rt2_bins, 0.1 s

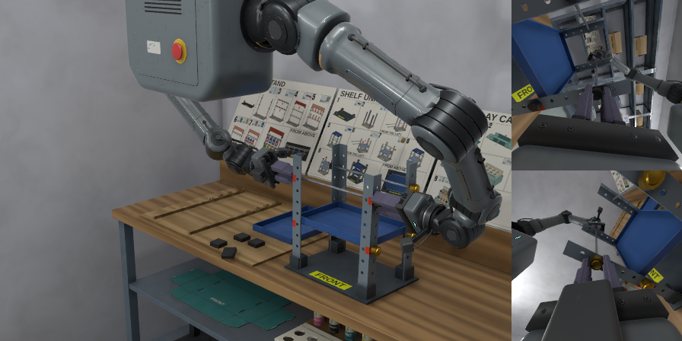R 312 -236 246, -2 100 0, 62 1 -78, 25. L 306 46 247, 2 -100 0, -40 -1 92, 19. Base. Camera -824 -1171 754, 61 74 -28, 77 -64 -1

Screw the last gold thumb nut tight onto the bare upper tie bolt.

0 128 127 129 127 173 128 205 128 128 128 129 83 128 255 128 128 128
